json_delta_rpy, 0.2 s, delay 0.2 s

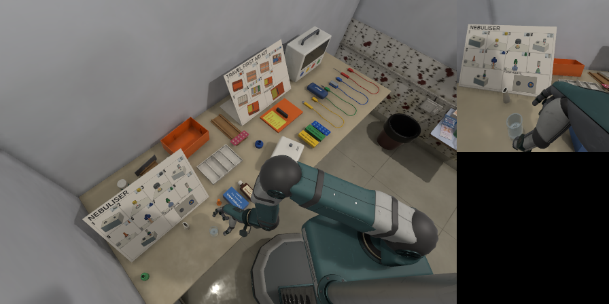R 214 456 877, -29 54 -79, 88 47 0, 48, tips 15 3 124, 15 90 125, 6 44 74. Base. Camera -32 446 1904, 50 -4 -87, -8 -100 1

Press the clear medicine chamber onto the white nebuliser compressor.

{"arm": {"position": {"x": -0.9, "y": 1.4, "z": -1.9}, "grip": 0.50}}
